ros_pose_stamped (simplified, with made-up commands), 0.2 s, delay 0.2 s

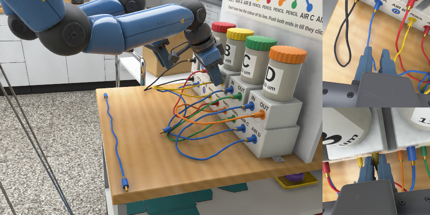R 666 -5 127, 50 12 -86, 0 -99 -14, 11. L 547 127 140, 53 9 -85, 24 -97 4, 17. Base. Camera 286 -693 415, 26 85 -46, 96 -27 5
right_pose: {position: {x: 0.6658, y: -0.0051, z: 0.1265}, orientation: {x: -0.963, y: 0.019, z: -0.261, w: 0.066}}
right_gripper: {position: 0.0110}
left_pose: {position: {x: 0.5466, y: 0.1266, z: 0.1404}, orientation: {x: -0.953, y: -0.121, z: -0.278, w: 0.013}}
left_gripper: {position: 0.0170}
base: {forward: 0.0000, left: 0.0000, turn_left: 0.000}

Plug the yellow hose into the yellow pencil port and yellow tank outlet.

right_pose: {position: {x: 0.6674, y: -0.0048, z: 0.1280}, orientation: {x: -0.959, y: 0.019, z: -0.274, w: 0.066}}
right_gripper: {position: 0.0210}
left_pose: {position: {x: 0.5494, y: 0.1267, z: 0.1388}, orientation: {x: -0.953, y: -0.121, z: -0.276, w: 0.013}}
base: {forward: 0.0006, left: 0.0000, turn_left: 0.000}
